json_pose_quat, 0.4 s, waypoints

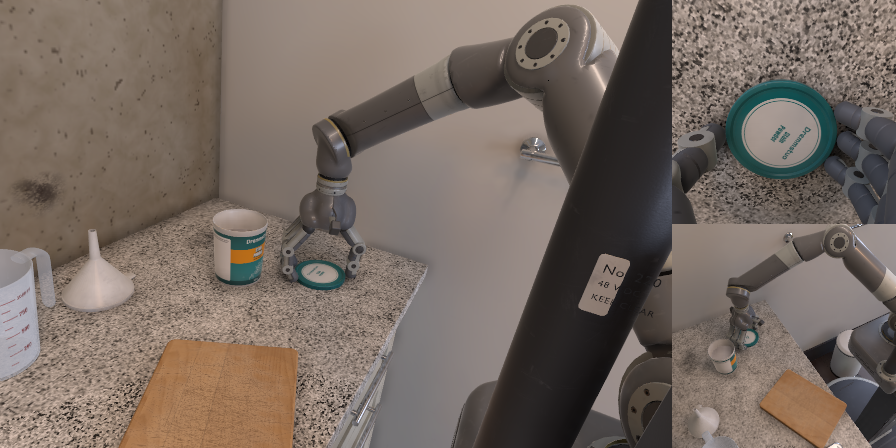R 435 522 22, 0 1 -100, -50 86 1, 108, tips 0 -68 176, 30 55 178, 0 63 178, -30 55 178. Camera -310 212 494, 85 33 -41, 41 -90 13
{"arm": {"position": [0.435, 0.522, 0.022], "rotation": [0.001, -0.260, 0.966, 0.007], "gripper": 0.108, "thumb": [0.000, -0.068, 0.176], "index": [0.030, 0.055, 0.178], "middle": [0.000, 0.063, 0.178], "ring": [-0.030, 0.055, 0.178]}}

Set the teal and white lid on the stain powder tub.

{"arm": {"position": [0.435, 0.520, 0.019], "rotation": [0.001, -0.260, 0.966, 0.005], "gripper": 0.091, "thumb": [0.000, -0.063, 0.176], "index": [0.030, 0.054, 0.178], "middle": [0.000, 0.061, 0.178]}}
